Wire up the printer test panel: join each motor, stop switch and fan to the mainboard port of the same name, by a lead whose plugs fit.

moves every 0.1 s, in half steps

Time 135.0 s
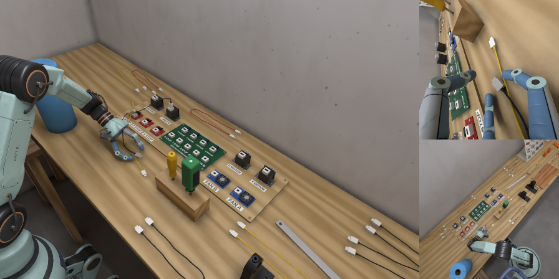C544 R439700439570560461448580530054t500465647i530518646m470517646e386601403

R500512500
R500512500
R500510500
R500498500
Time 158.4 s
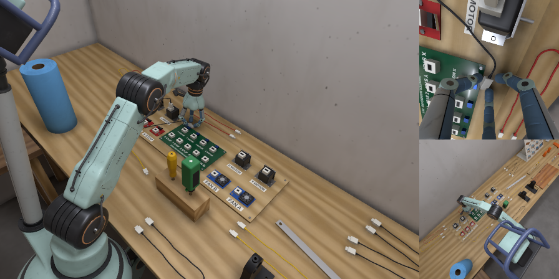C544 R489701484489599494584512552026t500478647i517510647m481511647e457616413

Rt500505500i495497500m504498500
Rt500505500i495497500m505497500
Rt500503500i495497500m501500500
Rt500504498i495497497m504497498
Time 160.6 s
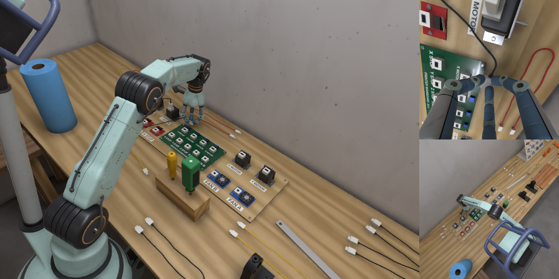C544 R489697484489599494584512552014t500483647i510507646m487508647e457615413

hold
R491486495500502500500
R479474488500504500500
R461472474498508496500
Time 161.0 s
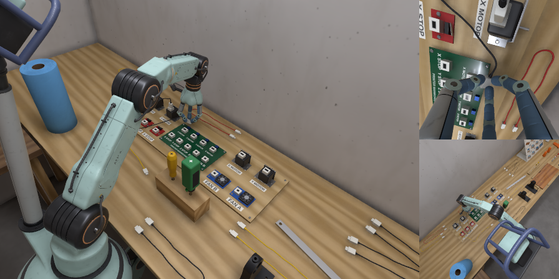C544 R486694482490599494586512550014t500483647i510507646m487508647e455612411

R448478460496514495500
R441486453496518495500
R439494449496518495500
R441498448496516495500
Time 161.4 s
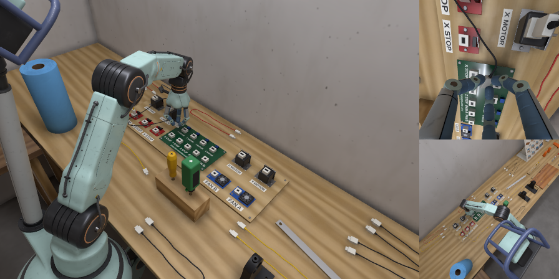C544 R473691472493599492592509539014t500483647i510507646m487508647e448601402

R439500449496514495500
R442500450497514495500
R442500450497514495500
R441498448500512496500
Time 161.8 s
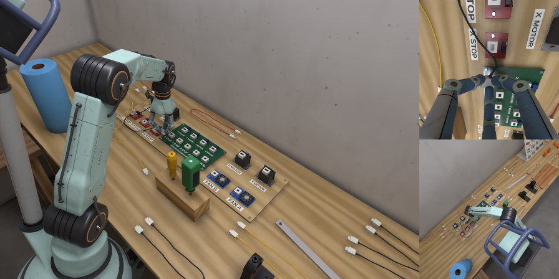C544 R461691461497600491596506529014t500483647i510507646m487508647e441592392

R441498448502512495500
R441498448502512495500
R441500448503510497500
R439500449505510496500
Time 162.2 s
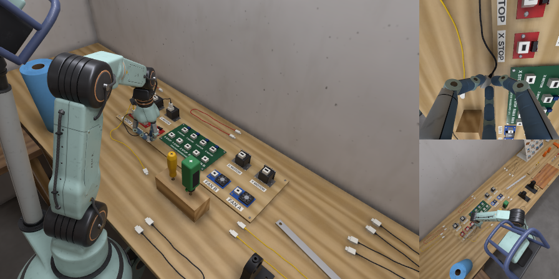C544 R448691449500600494598501521014t500483647i510507646m487508647e436586380

R441500448505508497500
R442500450506508499500
R442500450508506498500
R442502450508506498500
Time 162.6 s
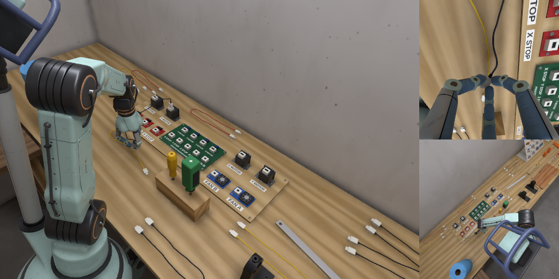C544 R435691438503600500599497516014t500483647i510507646m487508647e432582366

R443510449506506499500
R452530458501506502500
R463548469496506502500
R480548485
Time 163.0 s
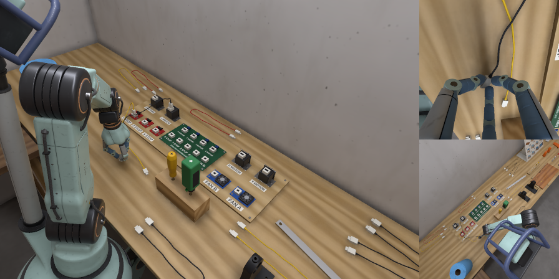C544 R426699430503600501599497511014t500483647i510507646m487508647e432581361

R494538496
R499520498
hold
R500500500
hold
